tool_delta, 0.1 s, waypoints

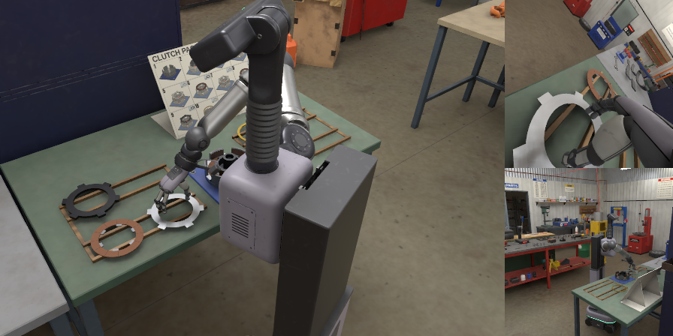R -200 888 949, 1 100 1, -79 2 -62, 66, tips 12 0 104, 20 78 106, 5 79 105, -8 34 56. Base. Camera 928, 1 62 78, 100 -2 0

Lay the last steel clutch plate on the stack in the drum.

R500500524500500501505t500496500i500504500m500504500r500500500 B500500500
